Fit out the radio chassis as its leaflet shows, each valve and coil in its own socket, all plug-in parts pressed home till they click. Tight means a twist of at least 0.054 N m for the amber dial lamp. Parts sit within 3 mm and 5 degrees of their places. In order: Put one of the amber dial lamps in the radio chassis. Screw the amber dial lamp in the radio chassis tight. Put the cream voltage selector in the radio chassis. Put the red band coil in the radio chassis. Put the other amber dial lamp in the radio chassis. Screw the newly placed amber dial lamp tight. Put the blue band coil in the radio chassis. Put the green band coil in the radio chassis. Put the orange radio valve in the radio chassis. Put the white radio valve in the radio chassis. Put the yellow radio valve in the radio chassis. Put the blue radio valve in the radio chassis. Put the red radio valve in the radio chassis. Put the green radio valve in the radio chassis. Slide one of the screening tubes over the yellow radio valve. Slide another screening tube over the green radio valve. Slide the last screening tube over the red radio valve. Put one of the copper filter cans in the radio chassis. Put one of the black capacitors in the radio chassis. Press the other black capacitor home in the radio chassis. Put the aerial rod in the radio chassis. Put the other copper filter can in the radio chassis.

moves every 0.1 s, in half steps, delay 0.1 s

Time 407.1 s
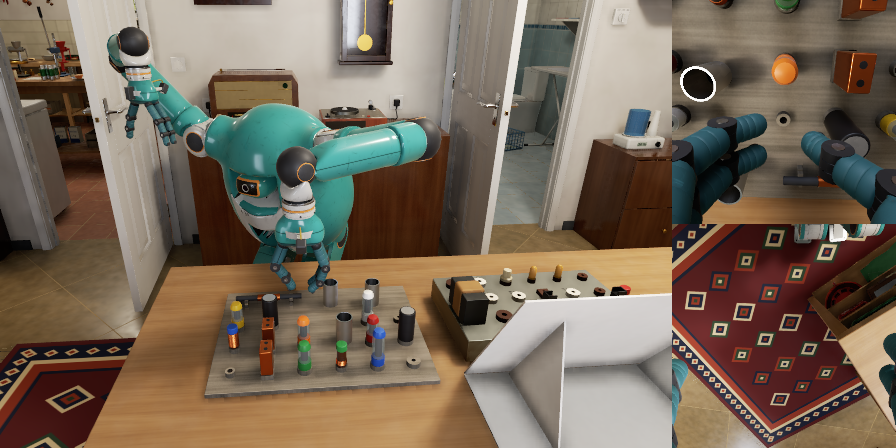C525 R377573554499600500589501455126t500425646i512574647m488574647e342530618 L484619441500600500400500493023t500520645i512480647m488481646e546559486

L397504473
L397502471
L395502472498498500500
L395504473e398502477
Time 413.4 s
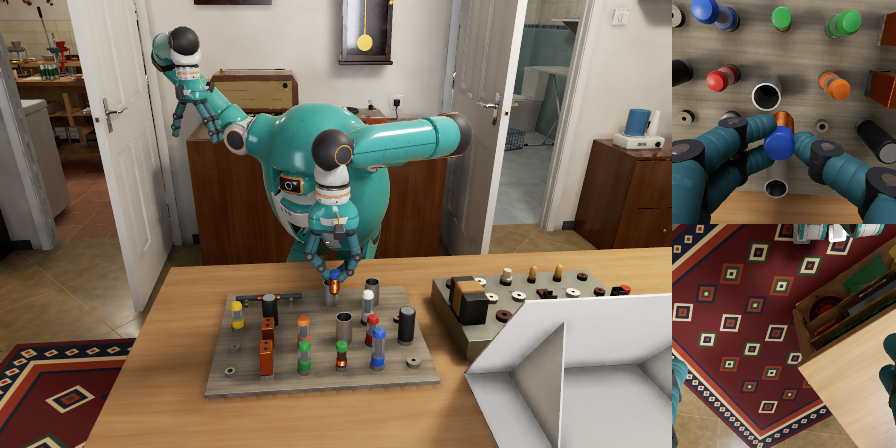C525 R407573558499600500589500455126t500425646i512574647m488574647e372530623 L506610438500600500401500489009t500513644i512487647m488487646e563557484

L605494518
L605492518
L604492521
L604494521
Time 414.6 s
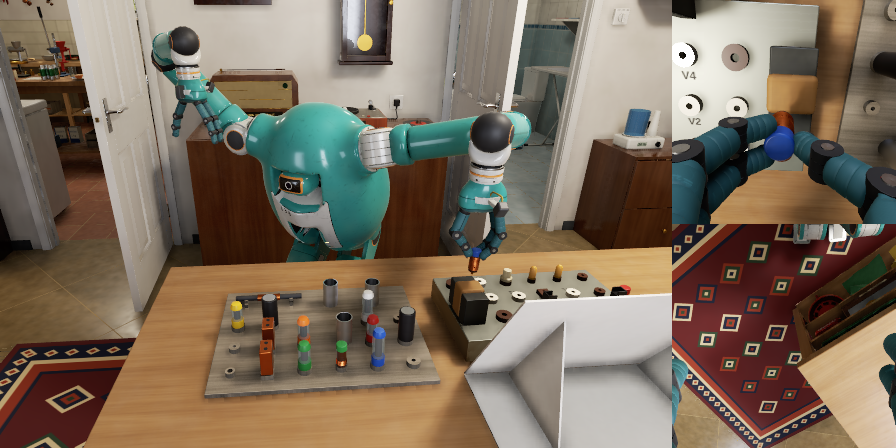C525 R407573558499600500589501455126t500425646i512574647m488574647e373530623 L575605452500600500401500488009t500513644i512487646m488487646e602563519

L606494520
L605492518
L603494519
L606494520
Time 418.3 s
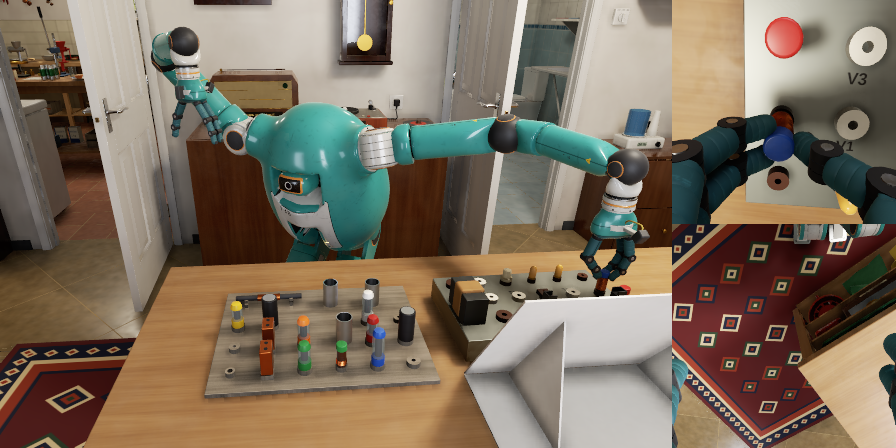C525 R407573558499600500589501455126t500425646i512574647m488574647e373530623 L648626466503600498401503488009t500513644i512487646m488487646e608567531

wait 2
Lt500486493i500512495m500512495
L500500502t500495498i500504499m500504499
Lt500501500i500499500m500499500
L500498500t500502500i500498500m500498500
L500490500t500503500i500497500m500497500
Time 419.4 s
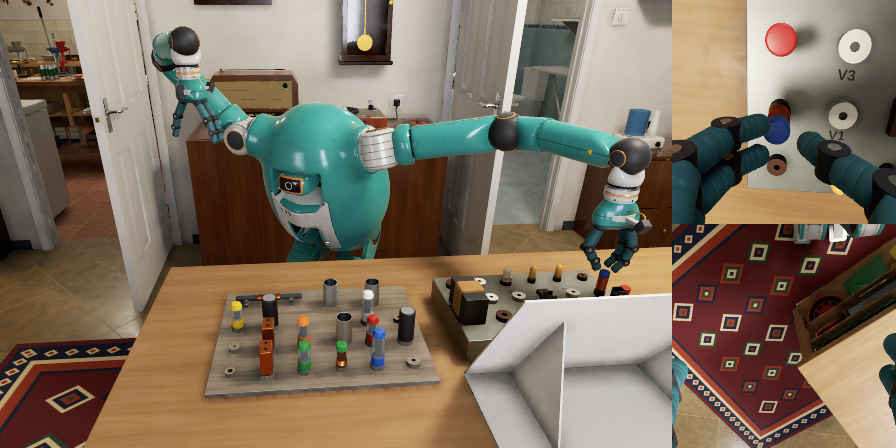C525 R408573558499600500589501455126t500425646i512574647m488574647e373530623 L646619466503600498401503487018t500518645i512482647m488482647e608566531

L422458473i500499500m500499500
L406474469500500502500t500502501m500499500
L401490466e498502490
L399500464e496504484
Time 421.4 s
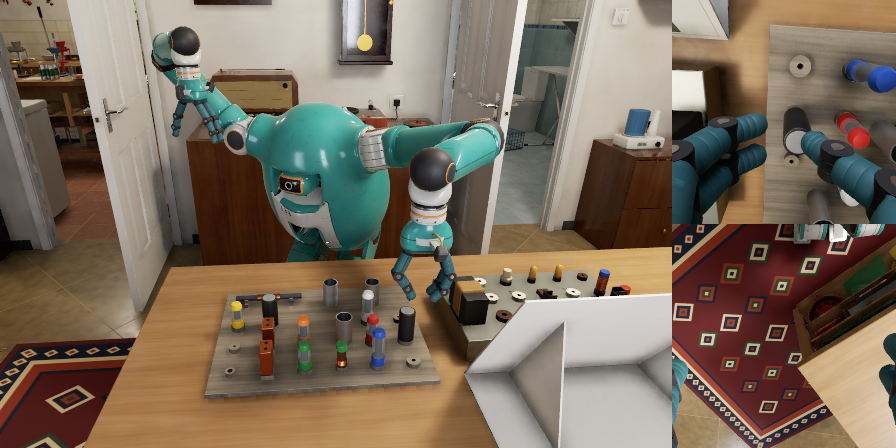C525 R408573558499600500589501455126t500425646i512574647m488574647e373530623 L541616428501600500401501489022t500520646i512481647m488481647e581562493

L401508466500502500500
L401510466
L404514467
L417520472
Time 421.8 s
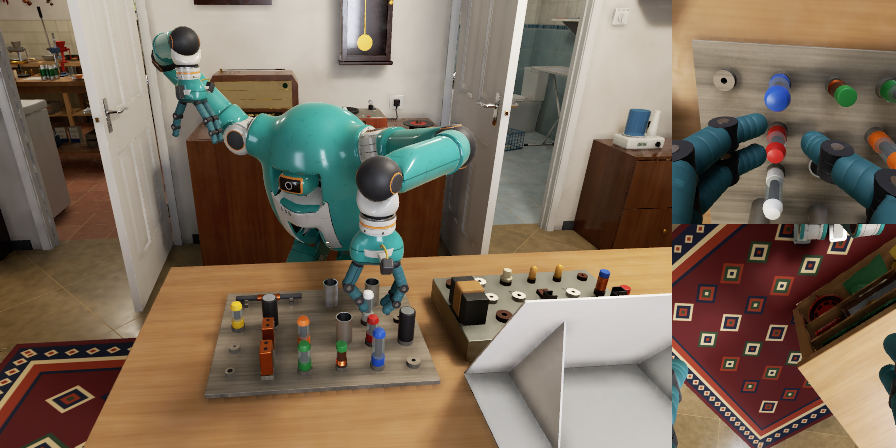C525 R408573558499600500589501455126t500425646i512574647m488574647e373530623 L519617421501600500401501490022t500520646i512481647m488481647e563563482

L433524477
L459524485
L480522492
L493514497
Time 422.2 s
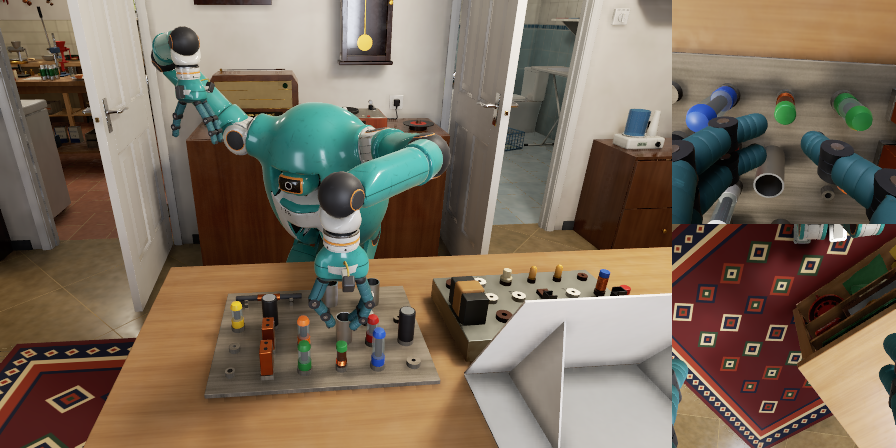C525 R407573558499600500589501455126t500425646i512574647m488574647e373530623 L507622416501600500401501490022t500520646i512481647m488481647e549566477

L498506499500500502500
L500500500
hold
L500500500
L500508500
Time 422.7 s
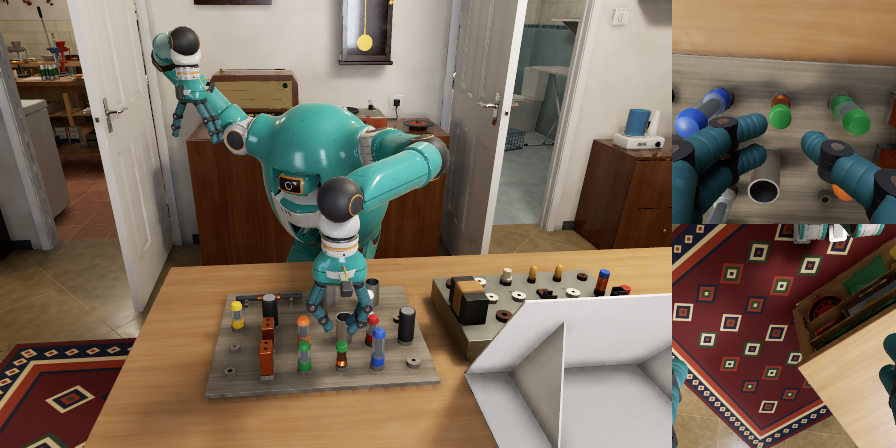C525 R407573558499600500589501455126t500425646i512574647m488574647e373530623 L506624416500600500401500490022t500520646i512481647m488481647e548567477

L500518500
L502532500
L500544500
L500542500e504510501
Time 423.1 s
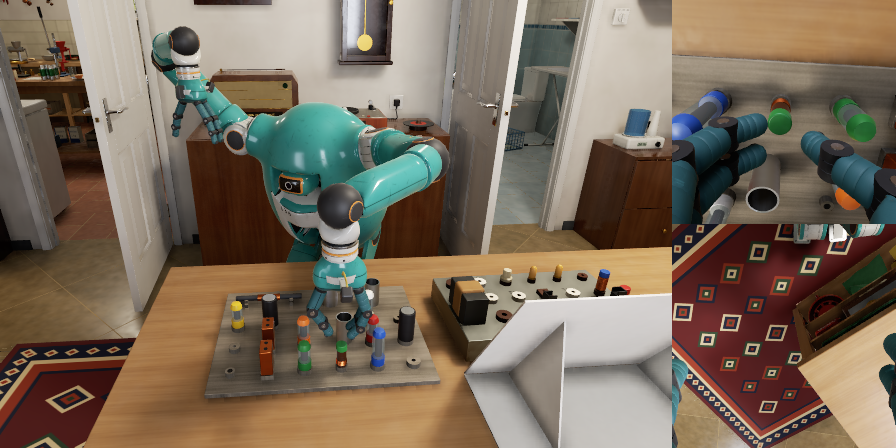C525 R407573558499600500589501455126t500425646i512574647m488574647e373530623 L506627416500600500401500490022t500520646i512481647m488481647e549568477

L500532500
L500518500
hold
hold
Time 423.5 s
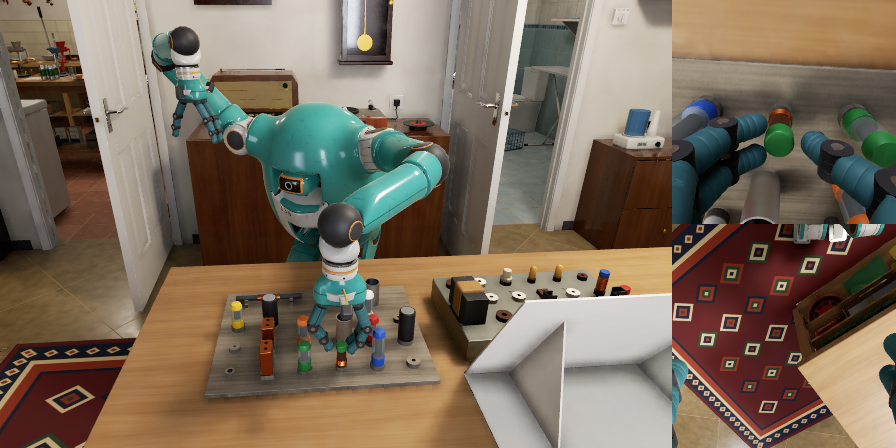C525 R407573558499600500589501455126t500425646i512574647m488574647e373530623 L506635416500600500401500490022t500520646i512481647m488481647e549570476

hold
L502500500t500494500i500506500m500505500
L502502500
Lt500494500i500506500m500505500
Lt500494500i500506500m500505500
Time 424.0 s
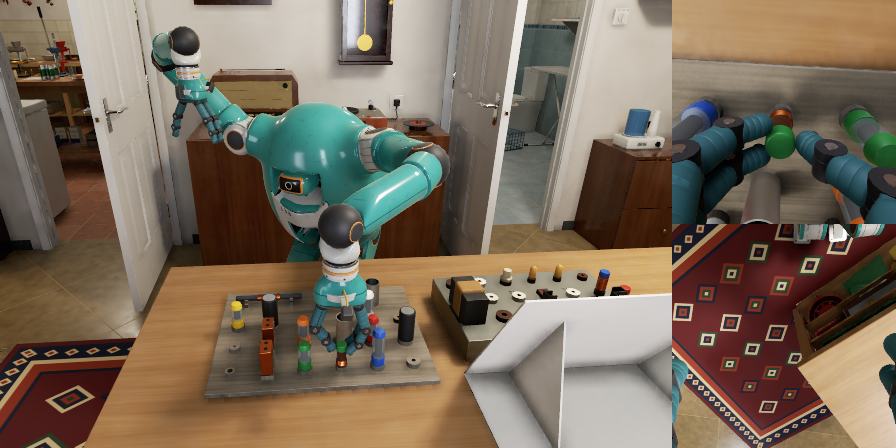C525 R408573558499600500589501455126t500425646i512574647m488574647e373530623 L506635416500600500401500490014t500516646i512485647m488484647e549571476

Lt500496498i500504498m500503499
Lt500488495i500509496m500509497
L500492498t500481490i500515493m500515493
L500478500t500479489i500516493m500516493
L500458500t500479490i500517493m500517493
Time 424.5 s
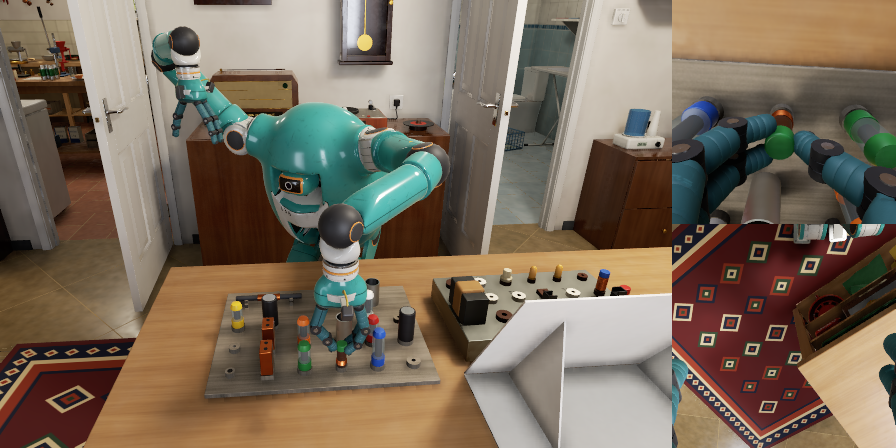C525 R408573558499600500589501455126t500425646i512574647m488574647e373530623 L506634416500600500401500490010t500513645i512487646m488486647e549570476

L504440501
L511420504t500480490
L521406509
L537406518
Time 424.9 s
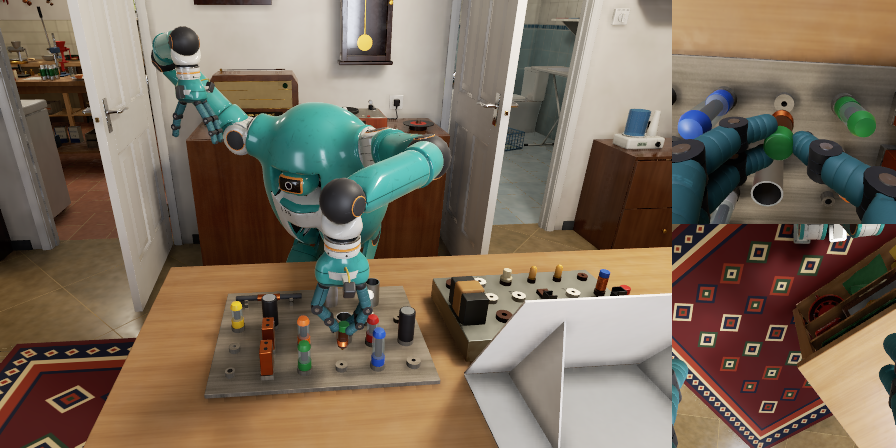C525 R407573558499600500589501455126t500425646i512574647m488574647e373530623 L507622416500600500401500490009t500513645i512487646m488486646e550565477

L551418525
L569440531
L583462538
L592482542
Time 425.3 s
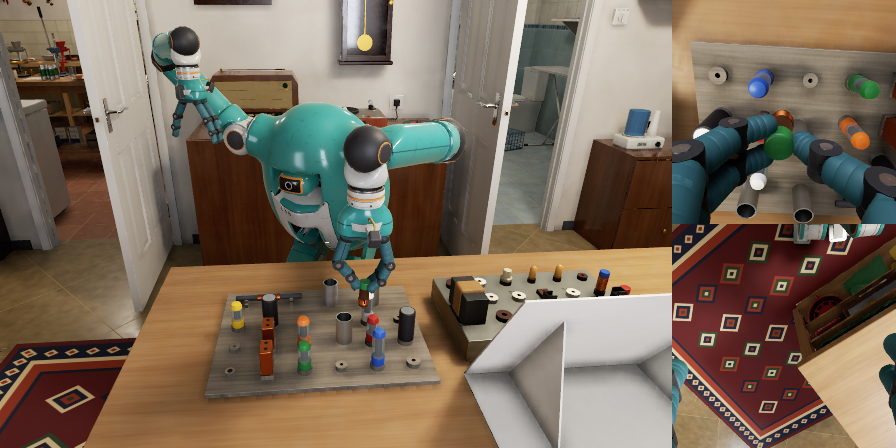C525 R407573558499600500589501455126t500425646i512574647m488574647e373530623 L518604422500600500401500490009t500513645i512487646m488486646e560558482

L595498543
L593508544
L593510544
L593510544500498500500
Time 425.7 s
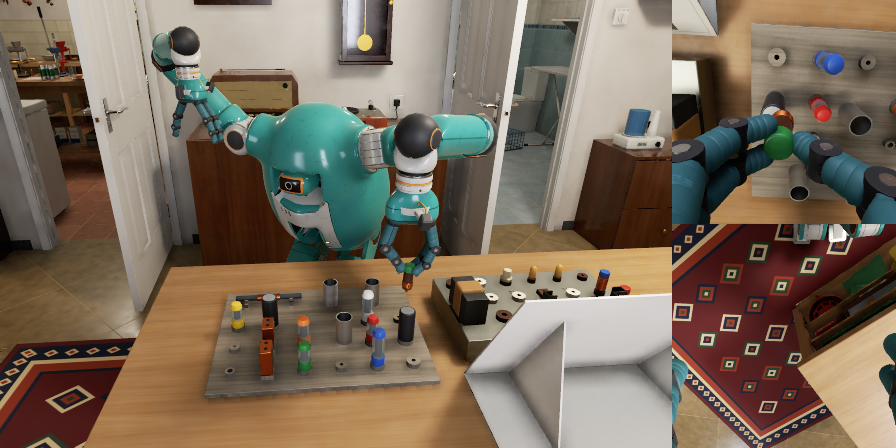C525 R408573558499600500589501455126t500425646i512574647m488574647e373530623 L539602432500600500401500490009t500513645i512488646m488486646e578559492

L595510543
L595508543
L593508544502500500500
L593510544
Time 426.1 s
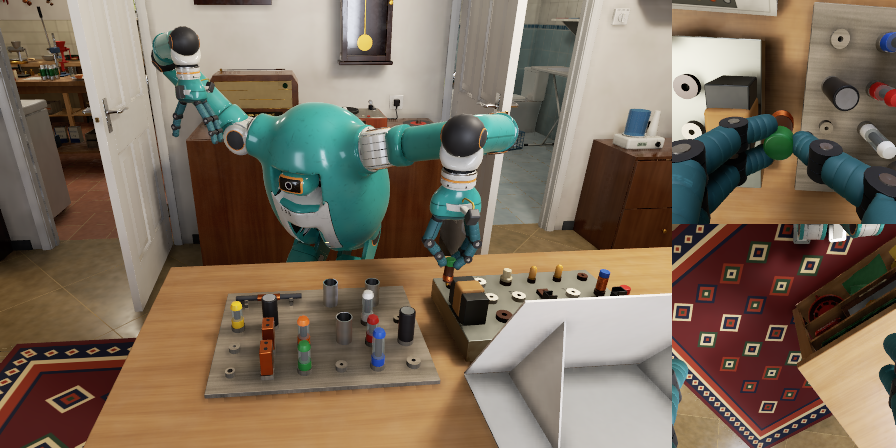C525 R408573558499600500589501455126t500425646i512574647m488574647e373530623 L560604441500600499401500489009t500513645i512488646m488486646e593561506

L595510543e543516562
L594508541e537516559
L592510542e533516560
L595510543
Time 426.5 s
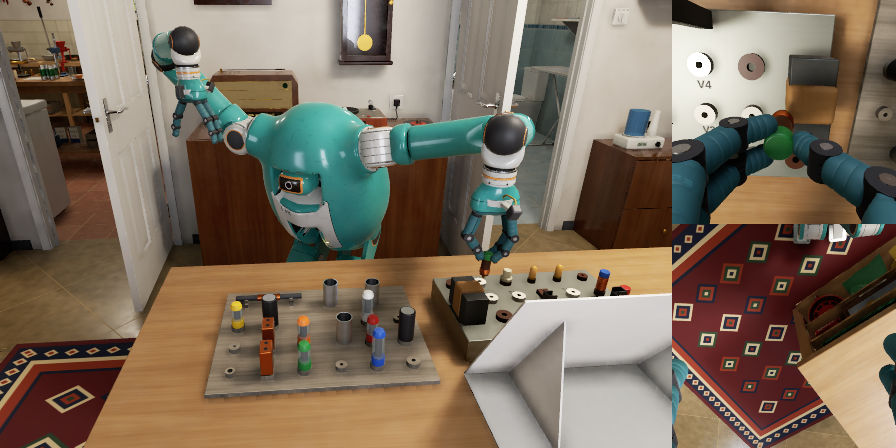C525 R408573558499600500589501455126t500425646i512574647m488574647e373530623 L580607451500600500401500489009t500513645i512488646m488486646e603563520

L593508544
L595510543500498500500
L595510543
L595510543
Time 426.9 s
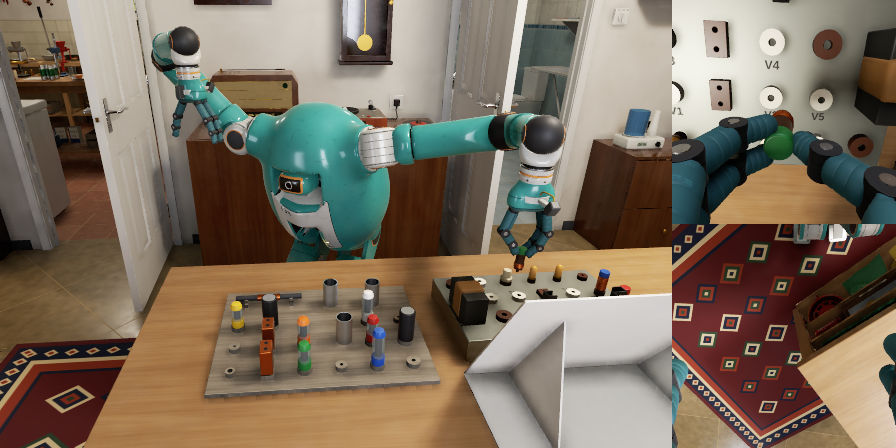C525 R408573558499600500589501455126t500425646i512574647m488574647e373530623 L601609461500600500401500488009t500513645i512488646m488486646e608566533

L592510542
L593510544
L595512543
L592516542
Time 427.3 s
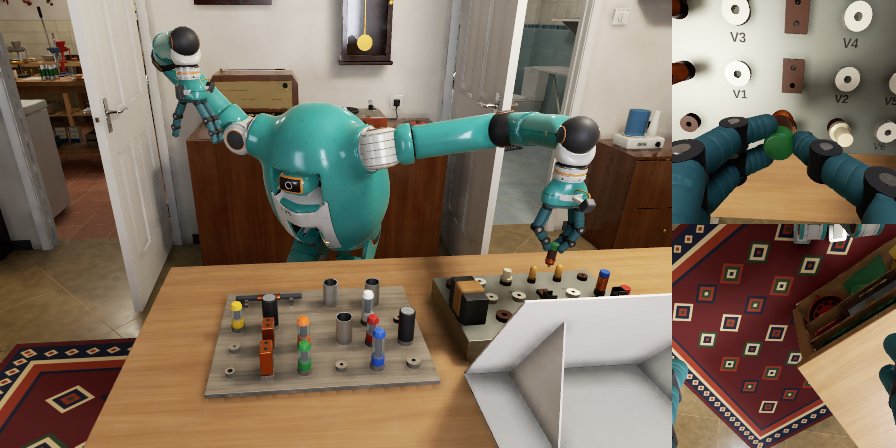C525 R407573558499600500589501455126t500425646i512574647m488574647e373530623 L622611471499600500401499488009t500513645i512488646m488486646e611566543

L588522541
L576528535
L558532527
L535532516500498498500
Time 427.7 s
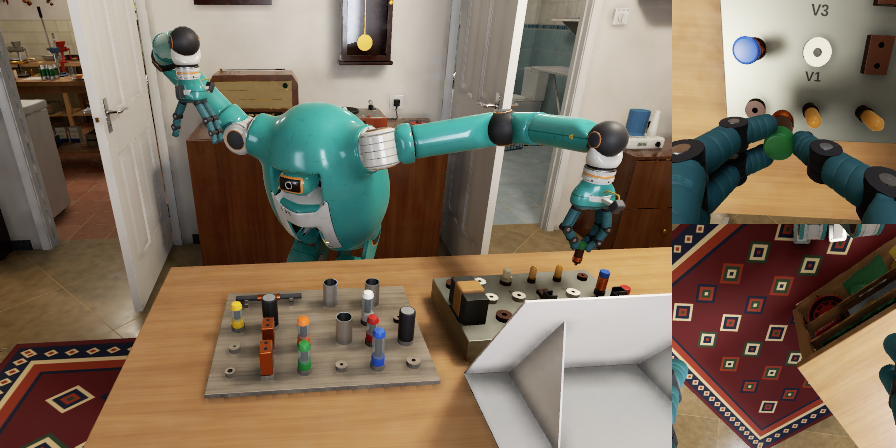C525 R408573558499600500589501455126t500425646i512574647m488574647e373530623 L641616480499600500401499488009t500513645i512488646m488486646e611567547

L516528507
L504516501
Le502508500
hold
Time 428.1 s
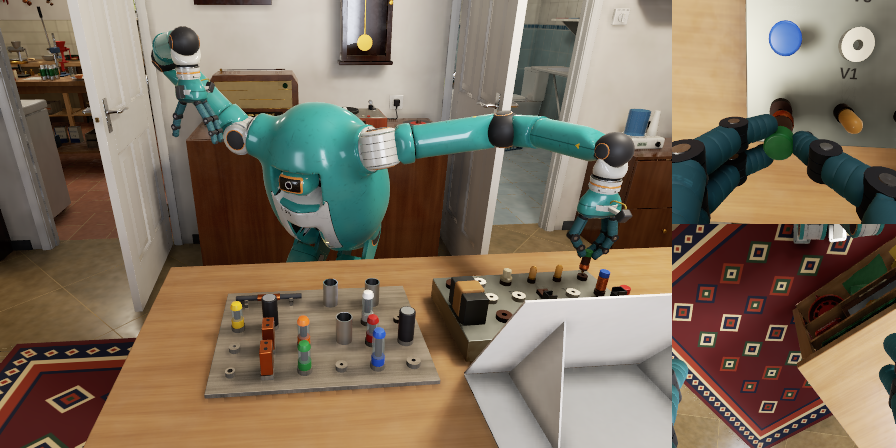C525 R408573558499600500589501455126t500425646i512574647m488574647e373530623 L646622482500600500401500487009t500513645i512488646m488486646e611568548

hold
L500502498503500495500
L500504498504500493500
L500506498
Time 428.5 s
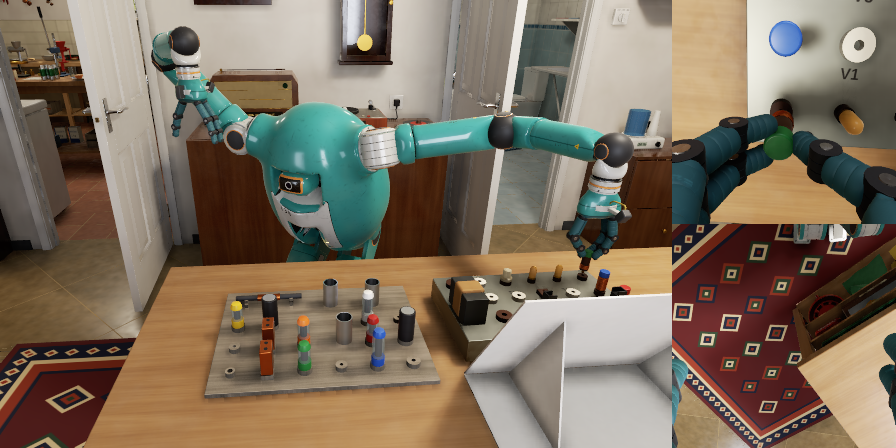C525 R408573558499600500589501455126t500425646i512574647m488574647e373530623 L646622482501600501401501487009t500513645i512488646m488486646e612569547

L500508500501500498500
L500510500
L500512500
hold
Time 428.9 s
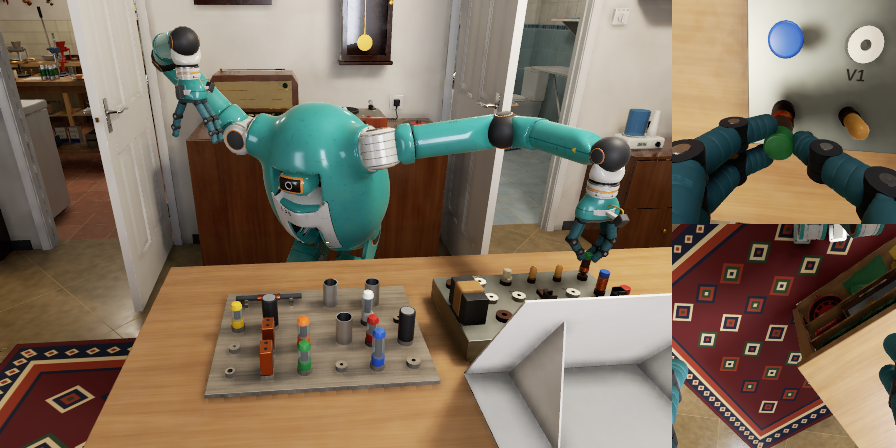C525 R408573558499600500589501455126t500425646i512574647m488574647e373530623 L646624482504600502401504487009t500513645i512488646m488486646e611568547

hold
L500500500
hold
L500502500
L500508500t500481491i500516493m500518492
L500514500
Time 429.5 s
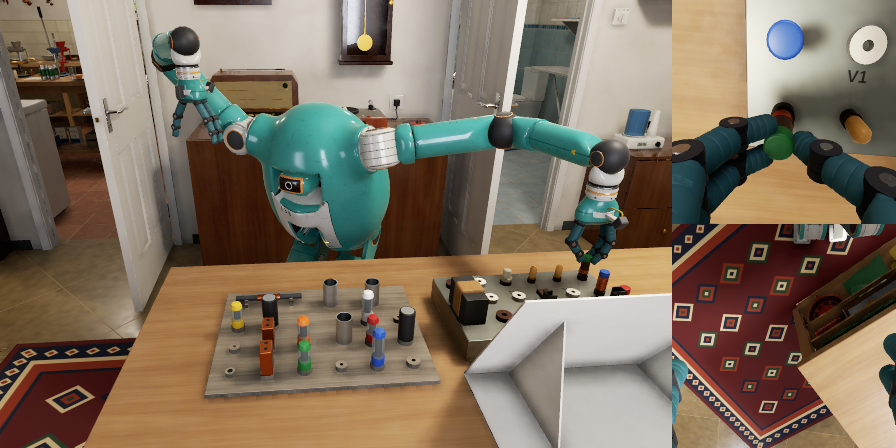C525 R407573558499600500589501455126t500425646i512574647m488574647e373530623 L646625482504600502401504487009t500513645i512488646m488486646e611569547

L500516500
L500522500
L502522500
Lt500480490m500516494
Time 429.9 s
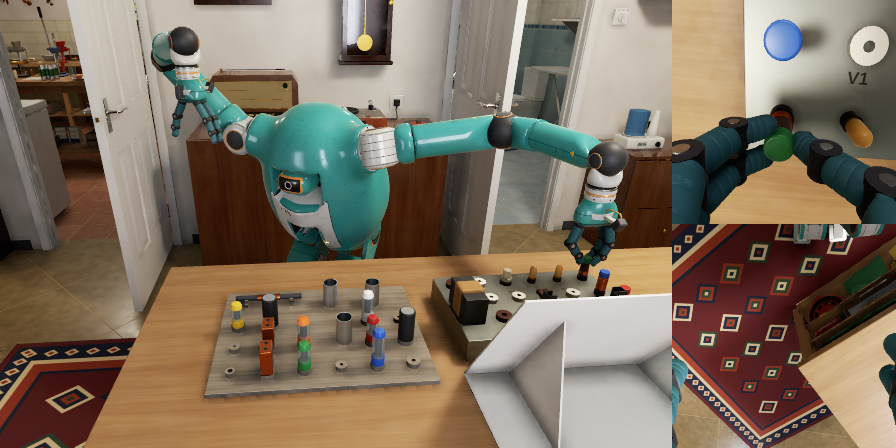C525 R407573558499600500589500455126t500425646i512574647m488574647e373530623 L646626482504600502401505487008t500512645i512488646m488486646e612569547

L502512501
L502502501
L500498500
L500494500
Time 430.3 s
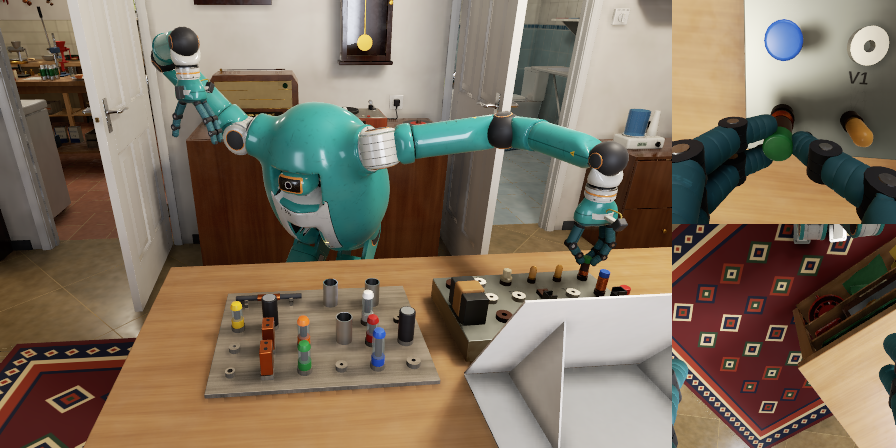C525 R407573558499600500589501455126t500425646i512574647m488574647e373530623 L646626482504600502401504487009t500512645i512487646m488486646e611569547

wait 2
L500498500t500485493i500513495m500513495
Lt500495498i500504499m500504499
Lt500501500i500499500m500499500
Lt500502500i500498500m500498500
L500490500t500503500i500497500m500497500
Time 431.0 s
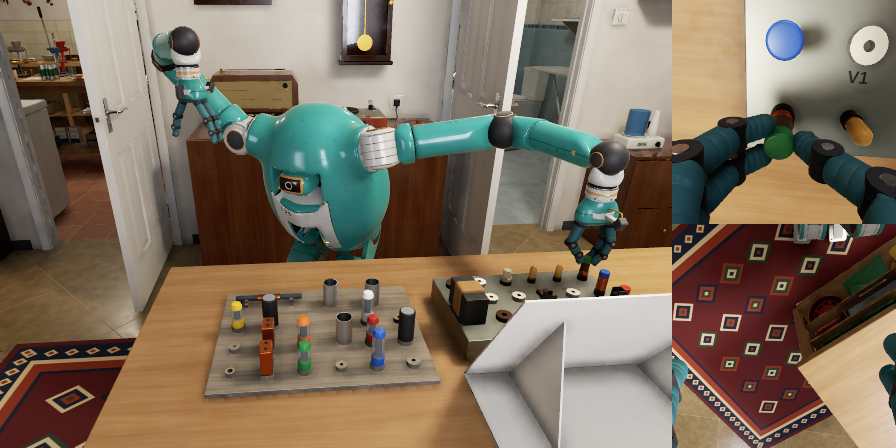C525 R408573558499600500589501455126t500425646i512574647m488574647e373530623 L646625482504600502401504487012t500514645i512486647m488485647e611568547

L498476500t500504500i500496500m500496500e500500500
L489462498t500507500i500494500m500494500e499496502
L473454492m500496500e498490500
L442460483500498500500
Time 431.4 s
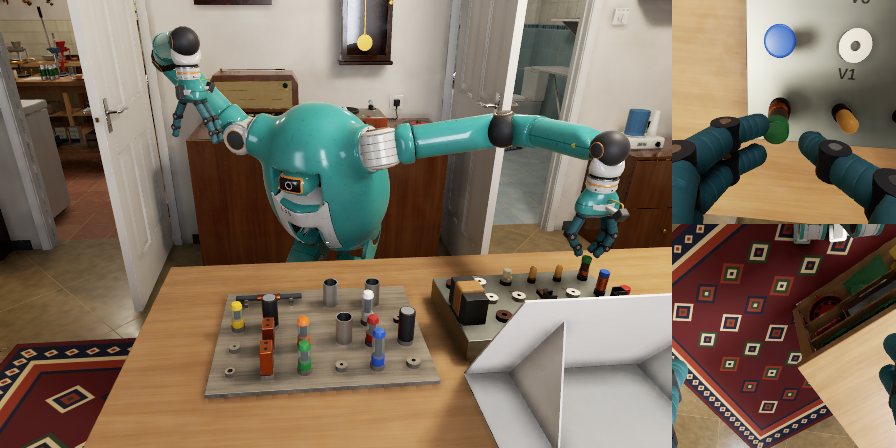C525 R408573558499600500589501455126t500425646i512574647m488574647e373530623 L644619481504600502401504487022t500520645i512481647m488480647e611568547

L415472473
L400486468500498502500
L398496469e498502484
L398502469499498502500
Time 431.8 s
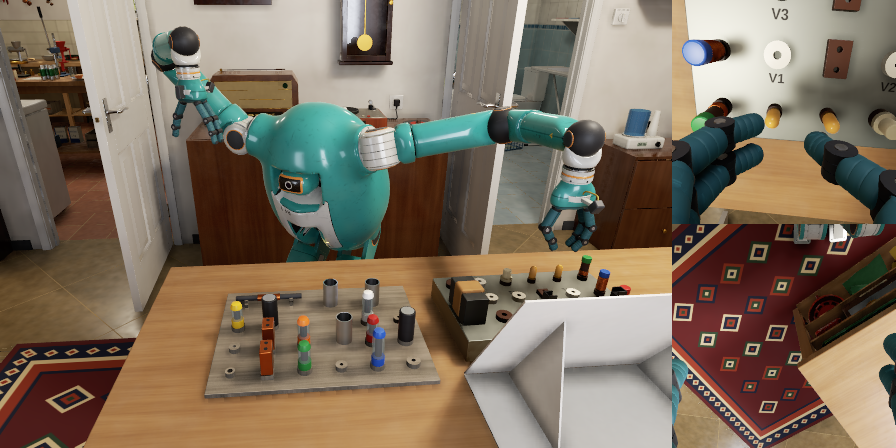C525 R407573558499600500589501455126t500425646i512574647m488574647e373530623 L625614475504600502401504486027t500522645i512479647m488479647e611565547

L396504467499498502500
L398504469
L398504469500498502500
L398506469e491500453
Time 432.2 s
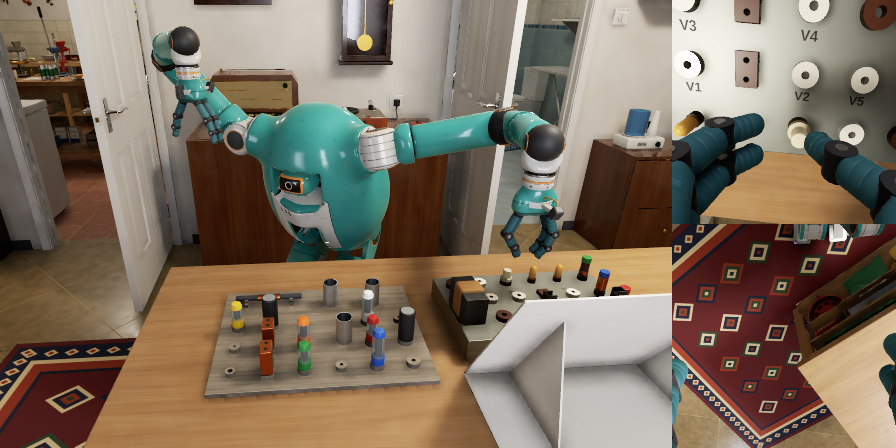C525 R408573558499600500589501455126t500425646i512574647m488574647e373530623 L603614468503600501401504485027t500522645i512479647m488479647e610565541

L400506468500498502500
L400504468
L398504469499498502500
L396504469
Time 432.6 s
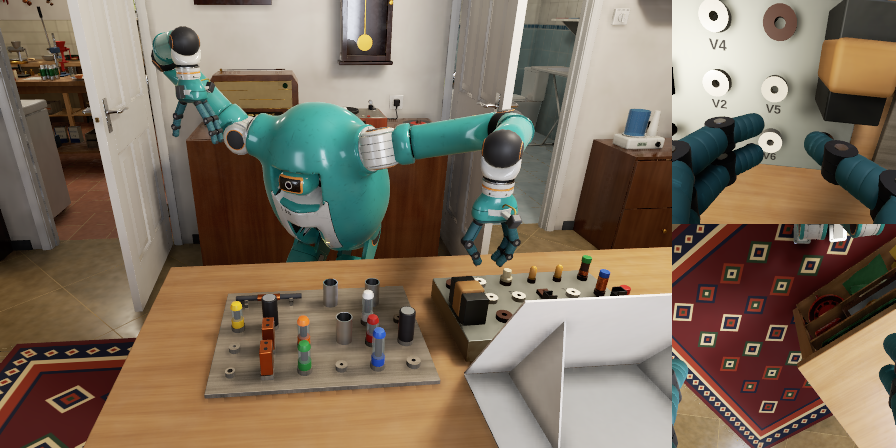C525 R408573558499600500589501455126t500425646i512574647m488574647e373530623 L580615461503600501401503483027t500522645i512479647m488479647e607563530

L398504469
L398506469500498500500
L398506469
L398504467499498502500
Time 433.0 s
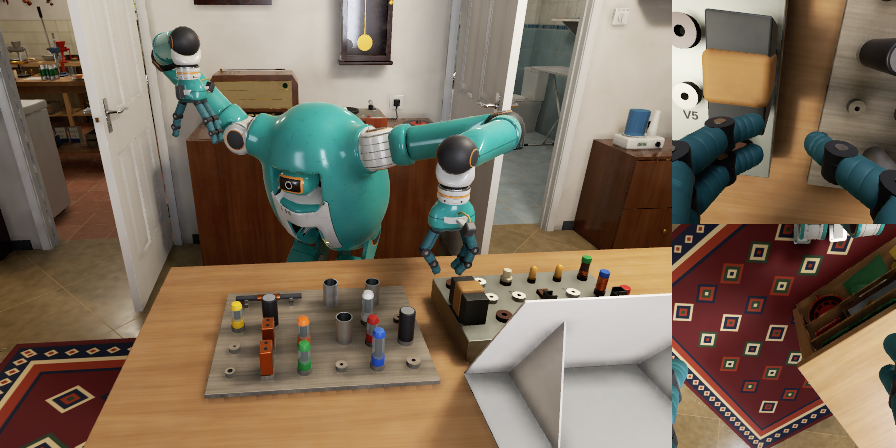C525 R408573558499600500589501455126t500425646i512574647m488574647e373530623 L557616454503600501402503482027t500522645i512479647m488479647e600562515

L398504469
L400504468500498502500
L398504469
L398506469498498500500e428494439
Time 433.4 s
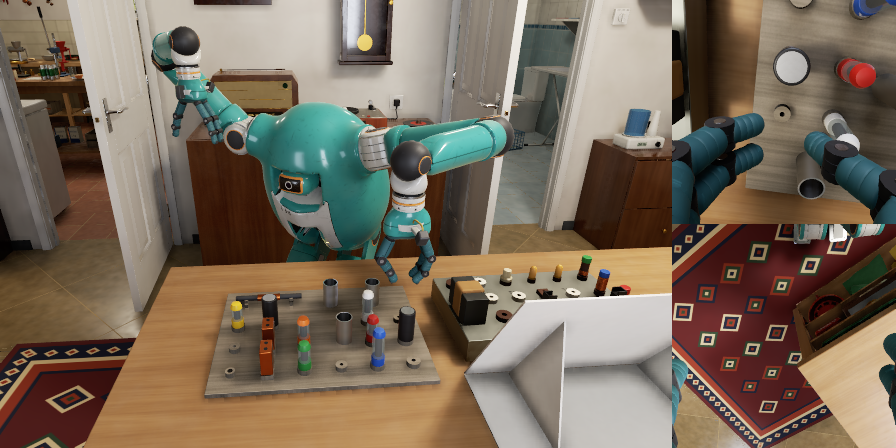C525 R408573558499600500589501455126t500425646i512574647m488574647e373530623 L535617446501600501402501481027t500522645i512479647m488479647e588561500

L398506469
L398502469498498500500
L398506469
L400510468499498502500
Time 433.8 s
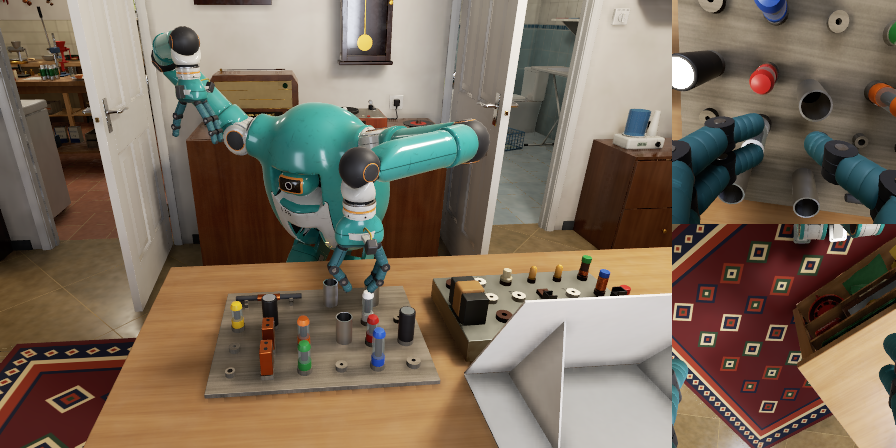C525 R408573558499600500589501455126t500425646i512574647m488574647e373530623 L515618440501600501402501479027t500522645i512479647m488479647e571561487

L400514468499498502500
L413518473
L431522479498498500500
L458524487
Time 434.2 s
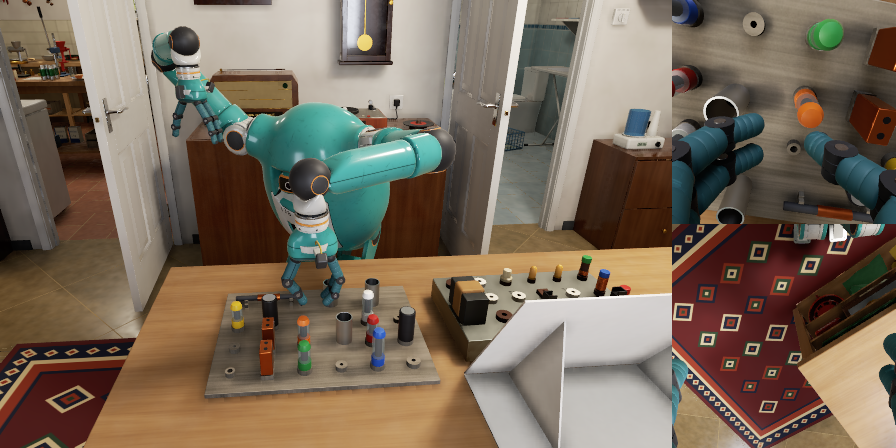C525 R407573558499600500589501455126t500425646i512574647m488574647e373530623 L492622433501600501402501478027t500522645i512479647m488479647e552563478

L480524492
L493516497
hold
hold
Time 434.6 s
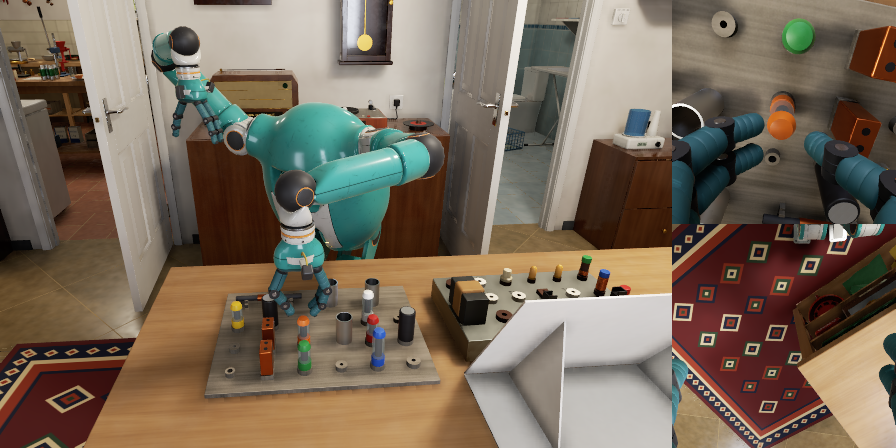C525 R408573558499600500589501455126t500425646i512574647m488574647e373530623 L488626431500600500403500477027t500522645i512479647m488479647e546565477

hold
L500508500
L500518498
L500526498
L500530500e502508500
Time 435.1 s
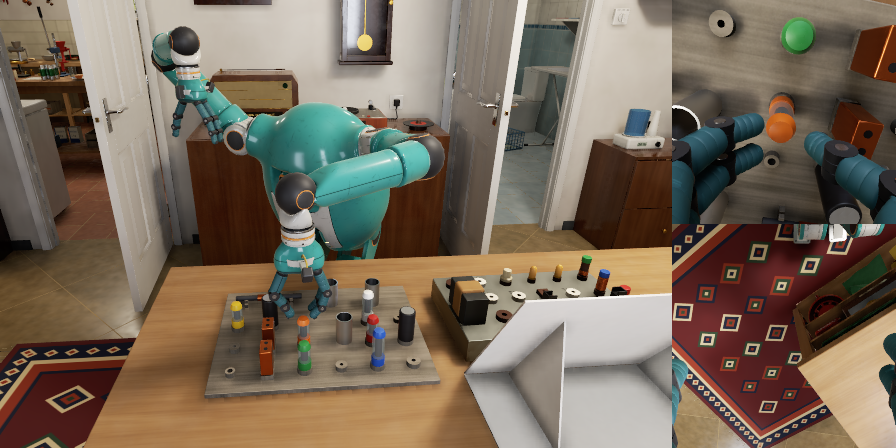C525 R408573558499600500589501455126t500425646i512574647m488574647e373530623 L488628431500600500403500477027t500522645i512479647m488479647e546566476

L500528502e500504500
L500520500
L500510500
hold
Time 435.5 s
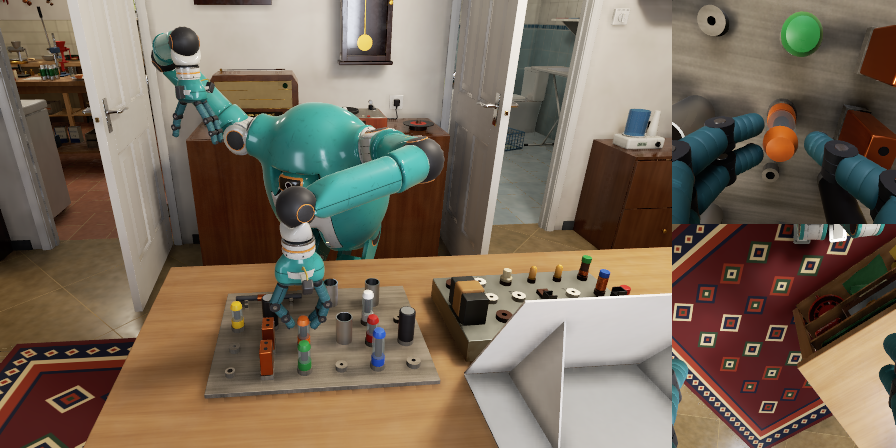C525 R407573558499600500589501455126t500425646i512574647m488574647e373530623 L488634431500600500403500477027t500522645i512479647m488479647e546568476

hold
L502502500t500495500i500506500m500506500
L502504500
Lm500506500
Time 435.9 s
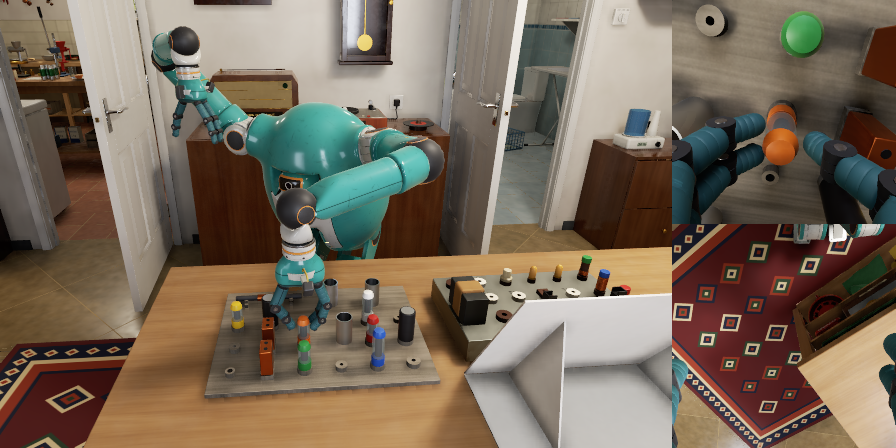C525 R407573558499600500589501455126t500425646i512574647m488574647e373530623 L488634431500600500403500477022t500520645i512481647m488481647e546568476

Lt500495500i500506499m500506499
Lt500501500i500506499m500501499
Li500502500
L500492500t500490496i500506498m500508497
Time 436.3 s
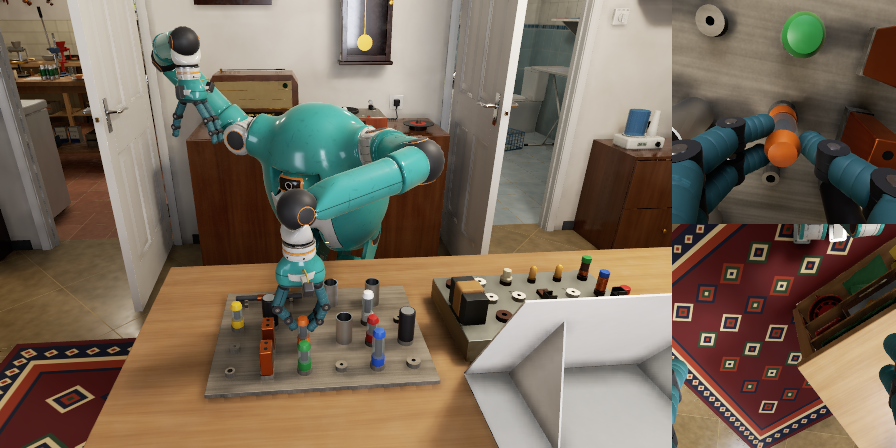C525 R408573558499600500589501455126t500425646i512574647m488574647e373530623 L488634431500600500403500477017t500519646i512486647m488484647e546568476

L500480500t500481492i500510495m500514495
L502460500t500483494i500510496m500513496
L507442503t500483493i500512495m500514495
L525428510
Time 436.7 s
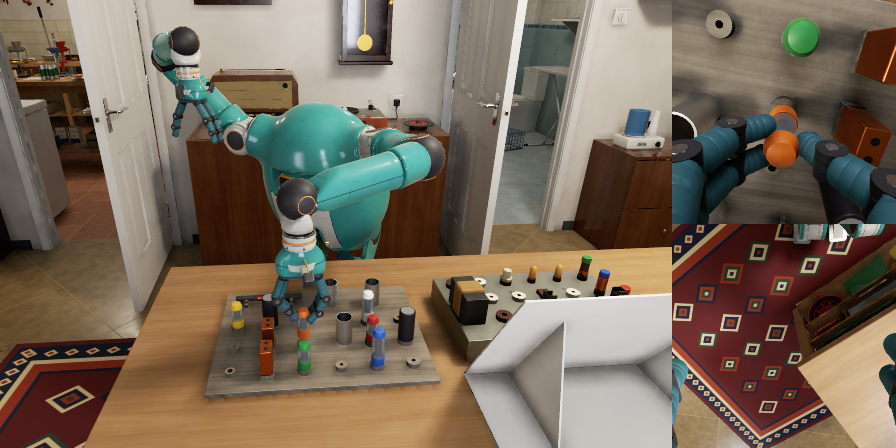C525 R407573558499600500589501455126t500425646i512574647m488574647e373530623 L488628431500600500403500477013t500516645i512487646m488485646e546566476

L546422520m500515494
L567436529500498500500
L583460536t500483492i500513495m500516494
L592480540t500480491i500515494m500517493
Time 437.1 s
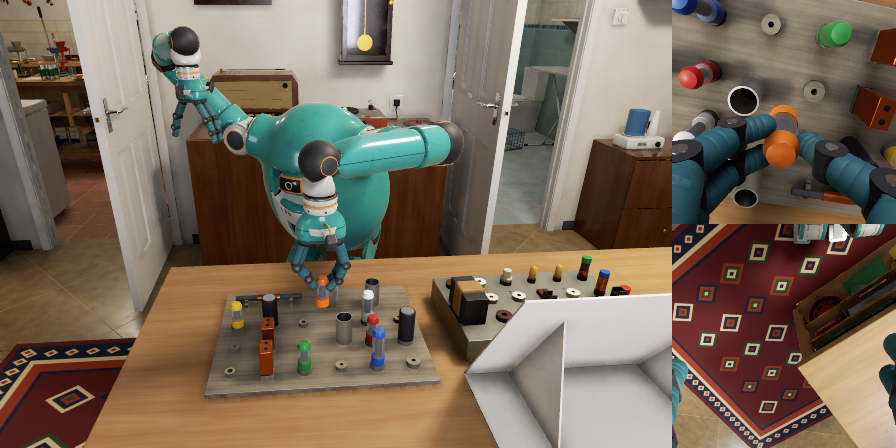C525 R407573558499600500589501455126t500425646i512574647m488574647e373530623 L500613437500600499403500477013t500516645i512487646m488485646e556560480

L594492539t500478489i500517493m500519492
L594498541t500477488i500517492m500520491
L594502541
L594504541502498500500
